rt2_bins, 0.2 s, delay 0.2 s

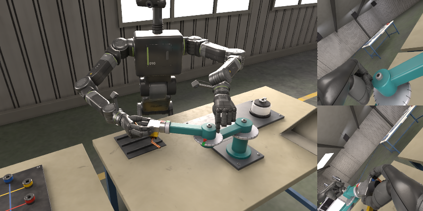R 658 -95 202, 22 98 0, 97 -22 2, 46, tips 15 14 124, 23 75 125, 6 75 124, -10 43 56, -22 42 51. L 742 151 216, 38 -7 -92, -91 16 -39, 0, tips 21 -44 80, 18 -45 124, 6 -44 75, -10 -40 66, -22 -39 60. Base. Camera 1458 -150 731, -87 9 -48, 11 99 -1

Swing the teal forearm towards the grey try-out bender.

0 126 128 128 127 127 126 173 128 128 128 128 128 128 128 128 128 128 128 128 128 128 128 128 128 128 128 128 128 255 128 128 128 128 128 128 128 128 128 128 128 128 128 128 128 128 128 128
